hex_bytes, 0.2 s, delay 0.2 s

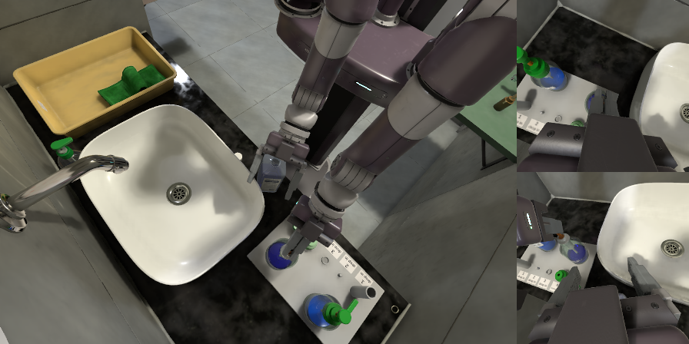R 98 549 218, -29 66 -69, -92 0 39, 88. L 141 548 66, -34 78 -53, -84 1 54, 7. Base. Camera 1476, 11 90 41, 99 -13 0

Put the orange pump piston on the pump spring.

80280080880080080010C80F7FF7F97FD7F77FDC55800800800
